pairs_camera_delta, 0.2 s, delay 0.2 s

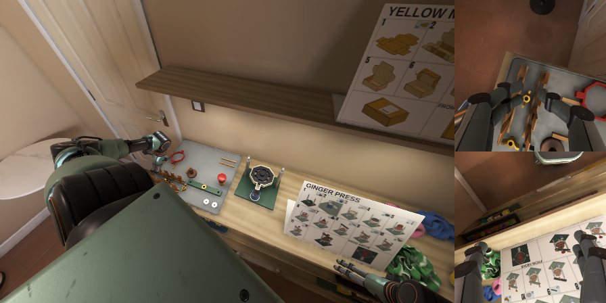R 447 435 509, 17 51 85, -75 -49 44, 126, tips 0 -75 146, 12 74 147, -12 74 147. L -393 96 881, -36 62 69, 13 -70 70, 20, tips 0 19 146, 12 -18 146, -12 -18 146. Base. Head 41 48. Camera 1705, 0 -67 -74

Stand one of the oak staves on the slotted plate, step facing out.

R: position x=+0 y=+0 z=+0 | L: position x=-41 y=+25 z=+2 rotation rx=+0.5 ry=+5.7 rz=+10.6 grip=+1 thumb thumb_x=+0 thumb_y=+0 thumb_z=+0 index index_x=+0 index_y=+0 index_z=+0 middle middle_x=+0 middle_y=+0 middle_z=+0 | base forward=+0 left=+0 turn_left=+0.0 | head pan=-0.1 tilt=+0.0
